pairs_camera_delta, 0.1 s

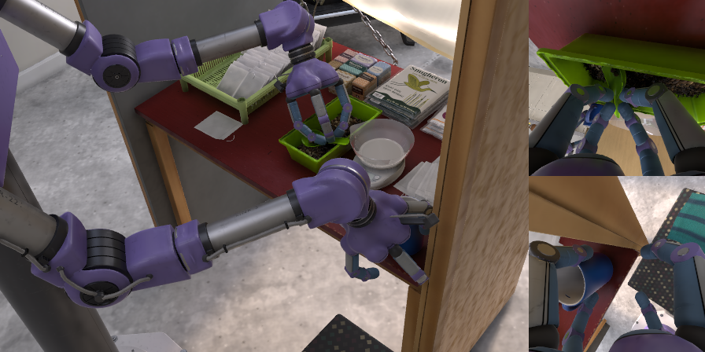R 257 143 1135, 52 45 73, -74 66 12, 107, tips 0 -63 178, 63 0 179, 0 63 179, -63 0 178. L 152 -94 1372, 34 93 16, 8 -20 98, 15, tips 0 18 177, 19 -1 177, 0 -16 176, -16 0 176. Camera 969, -10 -71 -69

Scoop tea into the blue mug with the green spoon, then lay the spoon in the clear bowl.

R: position x=+0 y=+0 z=+0 rotation rx=+0.0 ry=+0.0 rz=-0.1 grip=+1 thumb thumb_x=+0 thumb_y=+0 thumb_z=+0 index index_x=+0 index_y=+0 index_z=+0 middle middle_x=+0 middle_y=+0 middle_z=+0 ring ring_x=+0 ring_y=+0 ring_z=+0 | L: position x=+0 y=+0 z=+0 grip=-5 thumb thumb_x=+0 thumb_y=-3 thumb_z=-2 index index_x=-7 index_y=+2 index_z=-4 middle middle_x=+0 middle_y=+4 middle_z=-2 ring ring_x=+4 ring_y=+0 ring_z=-2
